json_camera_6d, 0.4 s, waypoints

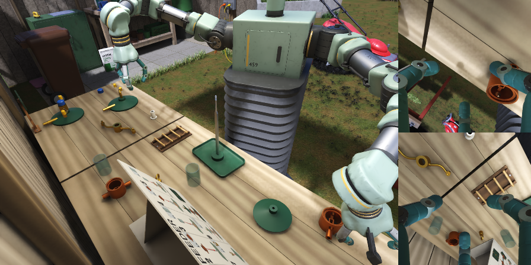R -266 -202 932, 7 79 61, 88 24 -41, 69, tips 0 -43 146, 37 21 146, -37 21 146. L 412 244 567, 49 63 61, -84 51 16, 78, tips 0 47 146, 41 -24 146, -41 -24 146. Base. Camera 663, -7 -79 -61
{"right": {"position": [-0.266, -0.202, 0.932], "rotation": [0.468, -0.569, 0.676, 0.881, 0.237, -0.410], "gripper": 0.069, "thumb": [0.000, -0.043, 0.146], "index": [0.037, 0.021, 0.146], "middle": [-0.037, 0.021, 0.146]}, "left": {"position": [0.412, 0.244, 0.567], "rotation": [0.213, 0.587, -0.781, -0.845, 0.512, 0.155], "gripper": 0.078, "thumb": [0.000, 0.047, 0.146], "index": [0.041, -0.024, 0.146], "middle": [-0.041, -0.024, 0.146]}, "base": [0.000, 0.000, 0.000]}

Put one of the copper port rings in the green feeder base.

{"right": {"position": [-0.266, -0.202, 0.932], "rotation": [0.468, -0.570, 0.676, 0.881, 0.237, -0.410], "gripper": 0.070, "thumb": [0.000, -0.043, 0.146], "index": [0.037, 0.021, 0.147], "middle": [-0.037, 0.021, 0.146]}, "left": {"position": [0.405, 0.222, 0.570], "rotation": [0.480, 0.599, -0.642, -0.841, 0.523, -0.140], "gripper": 0.078, "thumb": [0.000, 0.047, 0.146], "index": [0.041, -0.024, 0.146], "middle": [-0.041, -0.024, 0.146]}, "base": [0.000, 0.000, 0.000]}
